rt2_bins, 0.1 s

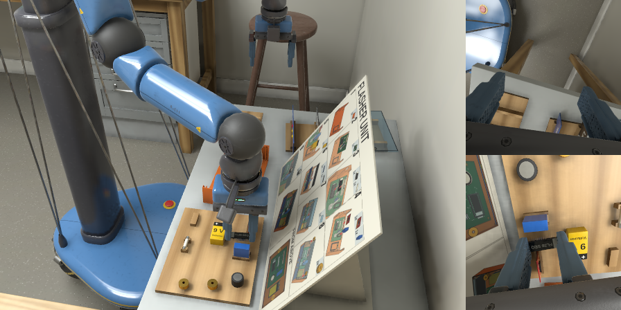R 453 -459 49, 0 0 -100, -100 -8 0, 35. L 443 118 119, -1 0 -100, 99 13 0, 94. Base. Camera 542 -1037 695, -14 77 -62, 98 18 0

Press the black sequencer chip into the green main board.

0 127 133 138 128 128 118 255 128 128 128 128 128 128 0 128 128 128
